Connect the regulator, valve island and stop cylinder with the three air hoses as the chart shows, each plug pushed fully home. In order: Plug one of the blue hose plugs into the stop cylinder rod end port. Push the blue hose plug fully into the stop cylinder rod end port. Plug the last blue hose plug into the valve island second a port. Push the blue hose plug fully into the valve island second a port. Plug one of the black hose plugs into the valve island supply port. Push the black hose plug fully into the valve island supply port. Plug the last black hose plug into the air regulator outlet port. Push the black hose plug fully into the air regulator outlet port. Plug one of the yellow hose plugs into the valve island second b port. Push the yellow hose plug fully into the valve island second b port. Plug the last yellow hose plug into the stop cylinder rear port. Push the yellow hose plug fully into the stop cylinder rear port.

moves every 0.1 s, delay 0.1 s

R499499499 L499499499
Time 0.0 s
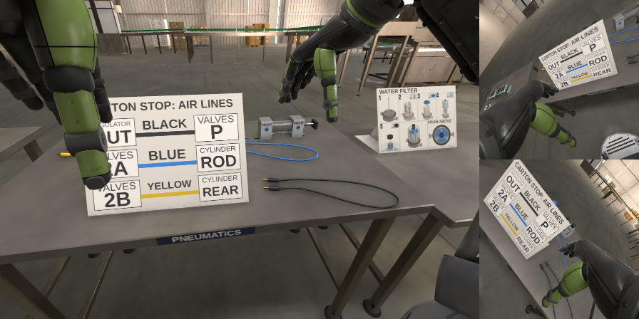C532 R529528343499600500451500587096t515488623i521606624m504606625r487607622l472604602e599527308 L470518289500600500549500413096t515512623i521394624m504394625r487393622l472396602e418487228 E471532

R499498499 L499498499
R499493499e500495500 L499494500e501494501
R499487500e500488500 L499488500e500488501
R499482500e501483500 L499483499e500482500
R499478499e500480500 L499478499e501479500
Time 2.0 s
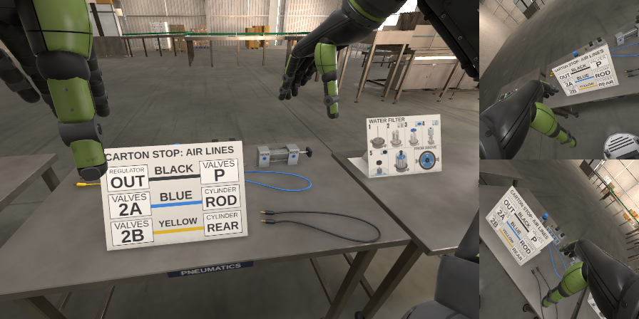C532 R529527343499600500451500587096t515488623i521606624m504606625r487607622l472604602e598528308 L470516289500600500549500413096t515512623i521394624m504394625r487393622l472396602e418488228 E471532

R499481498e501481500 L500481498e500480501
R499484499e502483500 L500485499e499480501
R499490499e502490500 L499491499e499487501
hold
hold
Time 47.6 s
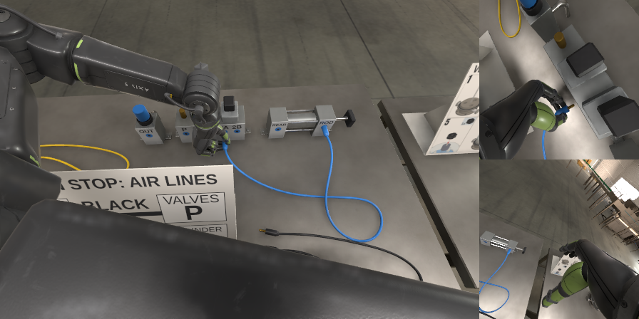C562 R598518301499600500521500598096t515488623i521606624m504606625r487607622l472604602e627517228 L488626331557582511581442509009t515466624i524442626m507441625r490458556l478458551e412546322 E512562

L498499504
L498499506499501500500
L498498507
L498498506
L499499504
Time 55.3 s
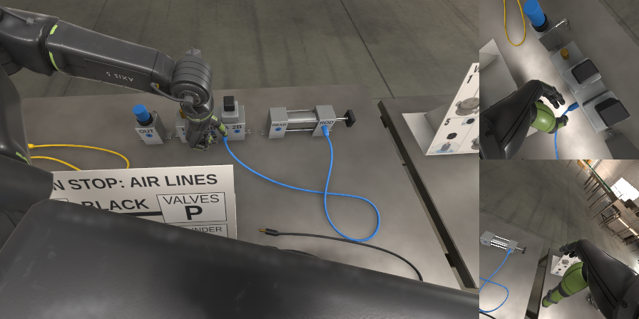C562 R598518301499600500521500598096t515488623i521606624m504606625r487607622l472604602e627518228 L485616331557581514581442505021t515471624i524435625m506435625r490459566l478461560e408541320 E512562

L499476497
L500483498
L500491499
hold
hold
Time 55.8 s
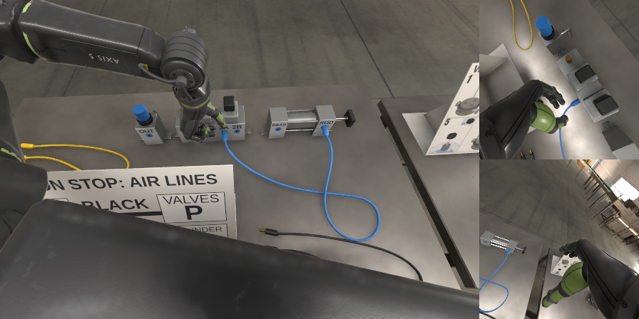C562 R598518301499600500521500598096t515488623i521606624m504606625r487607622l472604602e627518228 L485607331557581514581442505021t515471624i524435625m506435625r490459566l478461560e406536318 E512562

hold
B497498495
B487493481
B475488464
B468484452
L502496493 B467484452
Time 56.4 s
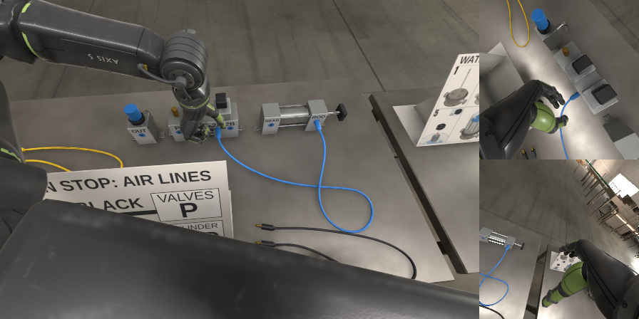C562 R598518300500600499521501598096t515488623i521606624m504606625r487607622l472604602e628517225 L485607329557581513581442505021t515471624i524435625m506435625r490459566l478461560e407536315 E512562

B473487462
B486493480
hold
hold
hold
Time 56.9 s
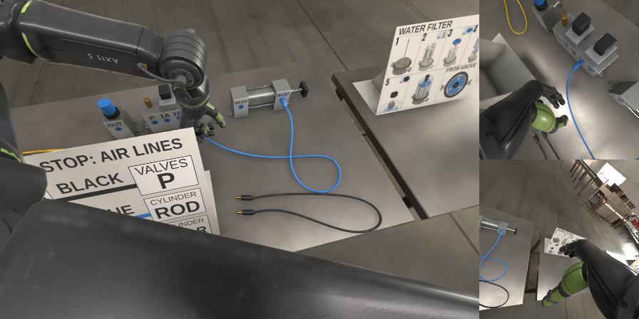C561 R597518302499600502521499598096t515488623i521606624m504606625r487607622l472604602e626517232 L484606332557581514582442504021t515471624i524435625m506435625r490459566l478461560e405537321 E512562

hold
hold
hold
hold
hold
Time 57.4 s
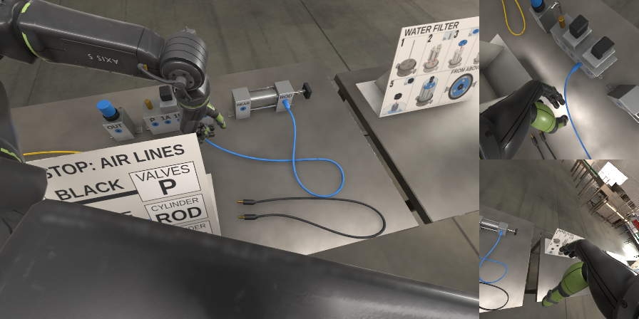C562 R598518300499600501521499598096t515488623i521606624m504606625r487607622l472604602e627518229 L484606330557581514581442504021t515471624i524435625m506435625r490459566l478461560e406536318 E512562

hold
hold
Le503493500
Le504481499
L500498498e507476499
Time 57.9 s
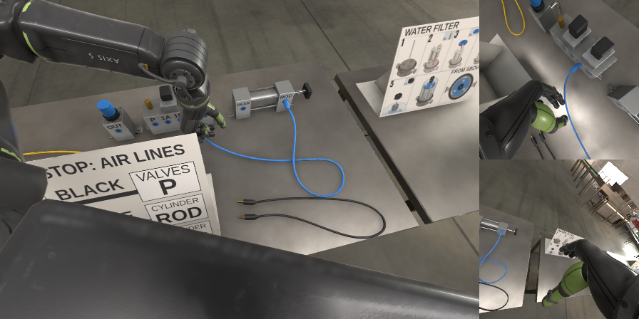C562 R598518301499600500521500598096t515488623i521606624m504606625r487607622l472604602e627518228 L484607331557581514581442505021t515471624i524435625m506435625r490459566l478461560e407535318 E512562

Le508474498
Le510475498
Le508481498
hold
hold
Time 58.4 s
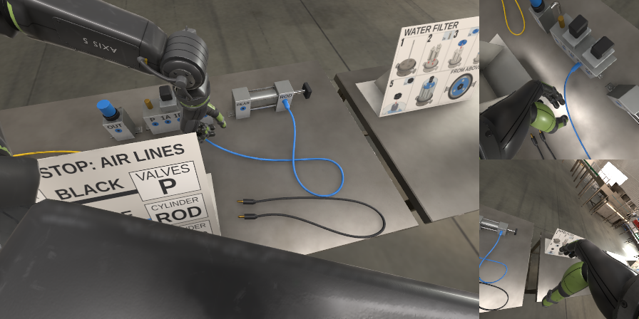C562 R598518301499600500521500598096t515488623i521606624m504606625r487607622l472604602e627518228 L485607331557581514581442505021t515471624i524435625m506435625r490459566l478461560e411522317 E512562

hold
L502500495500496501500t500503500i500497500m500497500
L507500491500491503500
L514501486500484506500
L521502481499477509500
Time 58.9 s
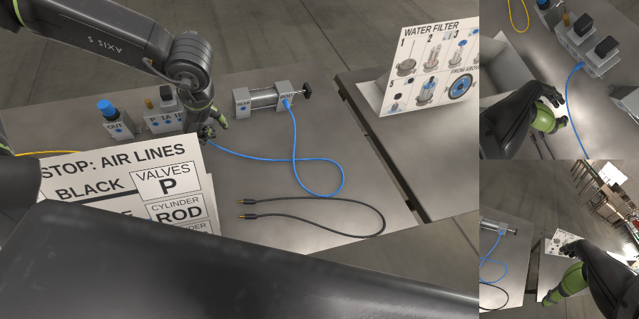C562 R598518301500600500521500598096t515488623i521606624m504606625r487607622l472604602e628518228 L486607329554582517582444510025t515473624i524433625m506433625r490459566l478461560e415521319 E512562

L527503476497472511500e563493514
L529503474496469512500
L529503473495467511500
L529504473493466510500
L528505473491467509500
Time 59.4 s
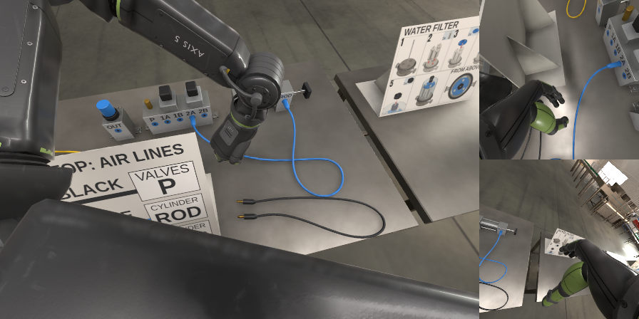C562 R598518301499600500521500598096t515488623i521606624m504606625r487607622l472604602e627518228 L499609317521592533574463556027t515474624i524432625m506432625r490459566l478461560e446520325 E512562

L526506472490467509500
L523508468490467507500
L519511463489468506500
L512514459489471504500
L503515460490475502500
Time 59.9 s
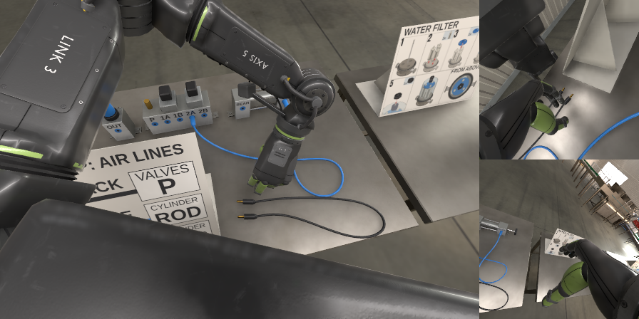C562 R597518301499600500521500598096t515488623i521606624m504606625r487607622l472604602e627517229 L512614299488598517529487595027t515474624i524432625m506432625r490459566l478461560e463530326 E512562

L495515467492481501500
L490513477494488500500
L489509487497494499500
L491506494
L494503498
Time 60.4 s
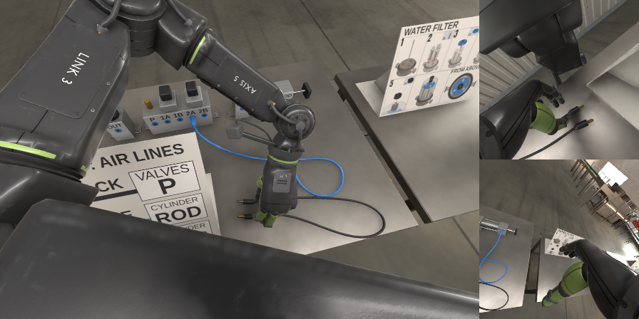C562 R597518301499600501521500598096t515488623i521606624m504606625r487607622l472604602e627517229 L510621284482598500499500600027t515474624i524432625m506432625r490459566l478461560e460538328 E512562

hold
hold
hold
L496506498500499500500t500498500e498508501
L494513496t501492499i499503500m500503499r500500499l501500499e493517503
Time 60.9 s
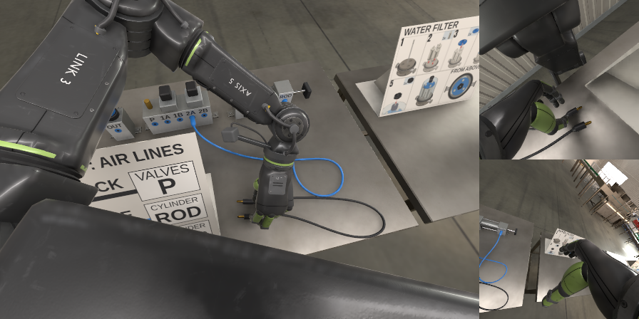C562 R597518301499600500521500598096t515488623i521606624m504606625r487607622l472604602e627517229 L509622283483599499499500600027t515474624i524432625m506432625r490459566l478461560e459538328 E512562

L492518495500499500500t500499500i499500500m500501500r500501500l501500500e491525503
L493520495500498499500t501491498i499505499m500505499r500500499l500500499e492526501
L495520496t499503500i500501500m500501500r500500501l500500501e494526500
L497516499i501500500l500499500e499519499
L498512500501500500500t499505501l501500500e502511499
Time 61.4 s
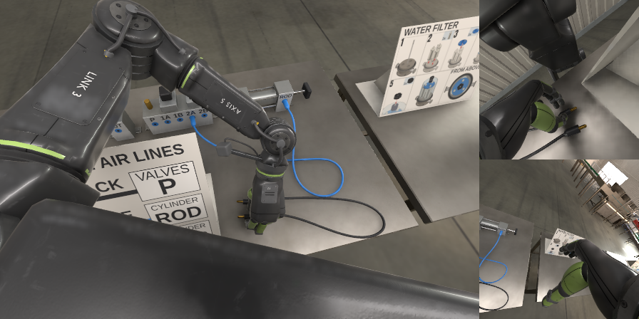C562 R597519301499600500521500598096t515488623i521606624m504606625r487607622l472604602e627518228 L507632281483599499496501600016t516467623i523436625m506436625r490460565l479461559e455551329 E512562

L499508499
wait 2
Lm500499501
hold
Lt500495500i500504500m500503501
Lm500504500
